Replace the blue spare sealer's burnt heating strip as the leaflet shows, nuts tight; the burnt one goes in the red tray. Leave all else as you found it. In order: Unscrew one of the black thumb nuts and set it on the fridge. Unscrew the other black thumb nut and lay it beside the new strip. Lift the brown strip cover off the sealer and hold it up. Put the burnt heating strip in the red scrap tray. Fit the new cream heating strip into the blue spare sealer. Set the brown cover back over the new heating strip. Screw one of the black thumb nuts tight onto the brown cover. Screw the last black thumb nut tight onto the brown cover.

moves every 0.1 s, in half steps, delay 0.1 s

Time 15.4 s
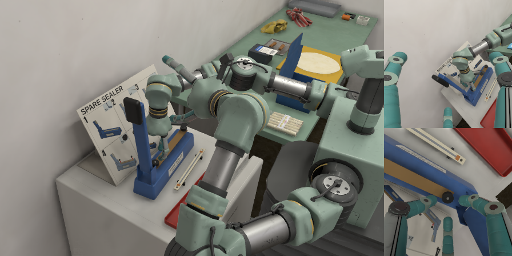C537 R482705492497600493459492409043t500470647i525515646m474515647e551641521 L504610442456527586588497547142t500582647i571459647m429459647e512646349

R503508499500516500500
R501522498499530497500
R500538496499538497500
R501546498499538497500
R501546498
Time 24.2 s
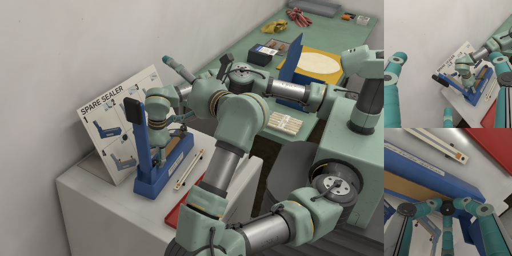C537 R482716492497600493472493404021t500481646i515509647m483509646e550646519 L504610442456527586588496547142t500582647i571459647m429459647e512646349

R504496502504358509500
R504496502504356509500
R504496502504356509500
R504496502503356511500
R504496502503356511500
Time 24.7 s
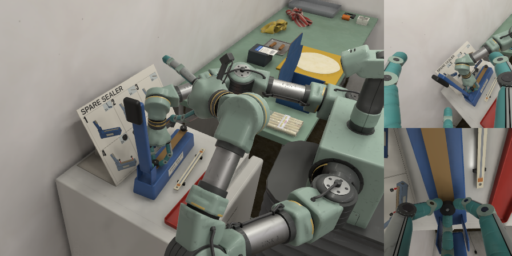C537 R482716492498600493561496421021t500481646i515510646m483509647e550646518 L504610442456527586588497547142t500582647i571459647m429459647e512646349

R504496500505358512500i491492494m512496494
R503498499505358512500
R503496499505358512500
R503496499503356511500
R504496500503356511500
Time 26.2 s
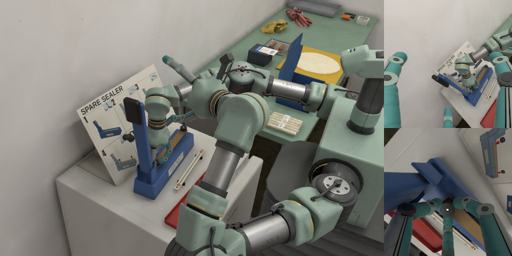C537 R482716492497600494514507599021t500480646i516509646m484509646e550645518 L504610442456527586588497547142t500582647i571459647m429459647e512646349

hold
R504494500496500503500t500506498i492495497m507496497
R504492500491500504500t500502499i497498499m503499499
R505488503482500508500t500499500i501500500m499500500
R505484503475508509500t500498500i502501500m498501500
R505484503476542503500t500496500i503501500m498501500
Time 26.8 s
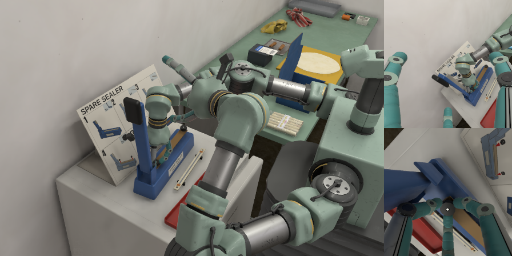C537 R482715492495599489512512599024t500480646i517510647m482511646e551645523 L504611442456527586588496547142t500582647i571459647m429459647e512646349

R505488503479584493500i503501499m498501499
R505494503485616482500t500498500
R504496502486632476500i503501500
R504498500488638473500t500499500i502502500m498501500
R504498500488640473500m498501501
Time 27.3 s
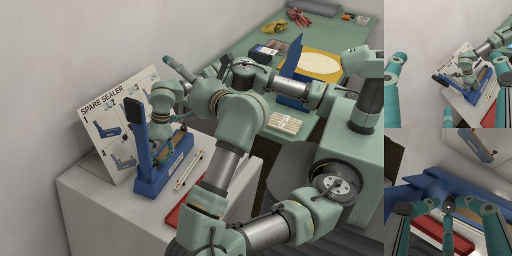C537 R482713492491598481559521578030t500476646i520511646m480511645e553645527 L504610442456527586588497547142t500582647i571459647m429459647e512646349

R504498500489640471500
R504498502488640473500
R504496502488640473500
R504496500488640473500
R504496500489640471500
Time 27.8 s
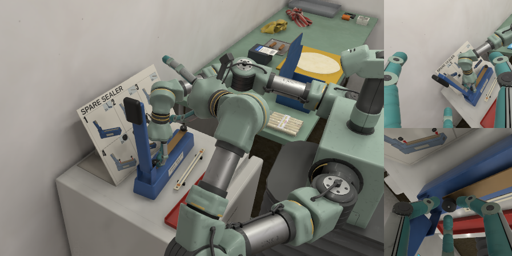C537 R482713492491598480600508498034t500475646i522513646m478513646e553645527 L504610442456527586588496547142t500582647i571459647m429459647e512646349

R504496500489640471500
R504498500489640471500
R504498500488640473500
R504498502488640473500
R504498502488640473500
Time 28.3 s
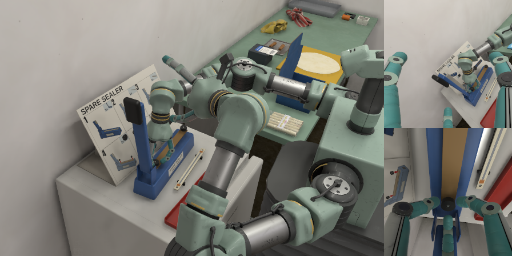C537 R482713492492598480550487414034t500475646i522513646m478513646e553646527 L504610442456527586588496547142t500582647i571459647m429459647e512646349

R504498502489640471500
R504496500489640471500
R504496500489640471500
R504498500492634473500
R503504499507600479500
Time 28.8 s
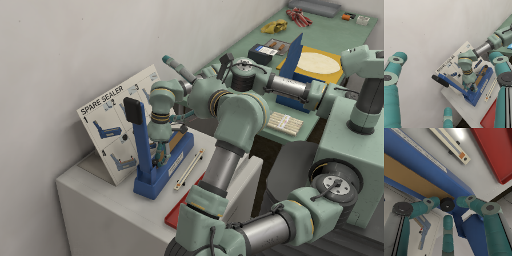C537 R482713492492598481459479411034t500475646i522513646m478513646e553646527 L504610442456527586588496547142t500582647i571459647m429459647e512646349

R504510497521560482500
R503508495524526486500
R505504496518508492500
hold
hold
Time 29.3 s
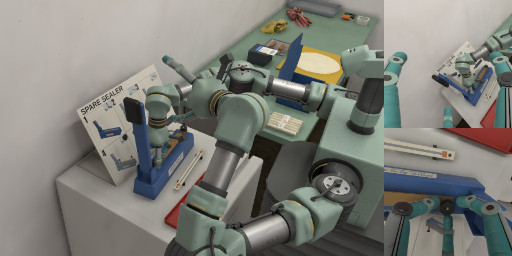C537 R481715492497600493429493430033t500475646i521512646m478513646e550645518 L504611441456527586588496547142t500582647i571459647m429459647e512646349

hold
hold
Rt500503500i497499500m503498500
R504500500t500504500m504498500
Ri497498500m504498500
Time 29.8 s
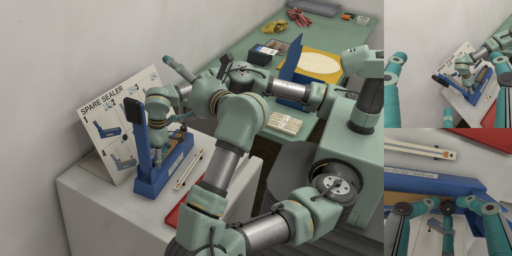C537 R482715492497600494429494430032t500476646i521512646m479512646e550645518 L504610442456527586588497547142t500582647i571459647m429459647e512646349

R504500502t500504500i497498500m504498500
Rt500499500i497498500m504498500
R504498502499494502500i497498500m504497500
R504498500501458503500t500501500i499500500m501499500
R506498501502418505500t500505499i495498498m505497497
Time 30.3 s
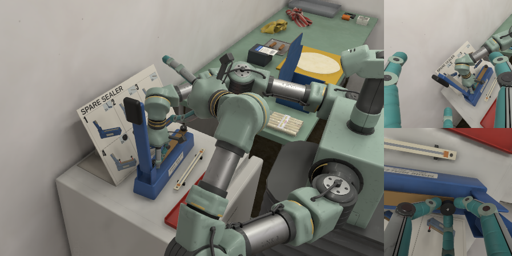C537 R481715492497600493430493429025t500478646i517510647m484510647e550645518 L504610442456527586588496547142t500582647i571459647m429459647e512646349

R506498501502382508500t500509497i491495496m509495495
R506498501504366509500t500509497i490493495m512494494
R504498500503360511500
R504496500503358511500
R504496502503356511500m511495494
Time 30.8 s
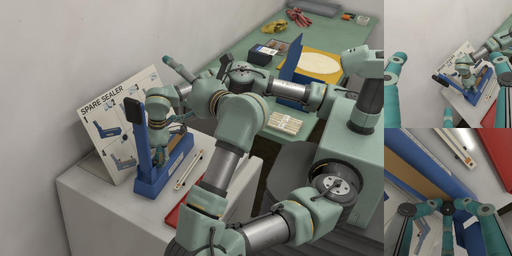C537 R482716492497600493490493401021t500481646i516510646m484509646e550645518 L504611442456527586588496547142t500582647i571459647m429459647e512646349

R504496502504356509500m511496495
R504498502506356510500
R504498500506358510500
R504498502503358511500
R504498502503356511500
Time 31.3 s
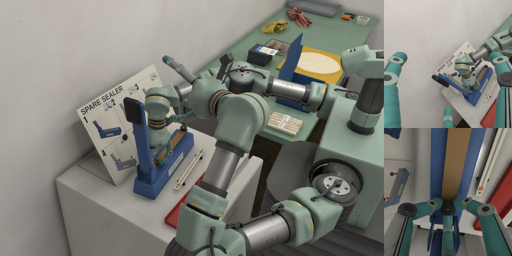C537 R482716492497600493581498441021t500481646i515510646m484509646e550645518 L504610442456527586588497547142t500582647i571459647m429459647e512646349

R504498502503356511500
R504498500503356511500
R504498500503356511500t500507496i493492495m512496494
R504498500503358511500
R503498499503358511500
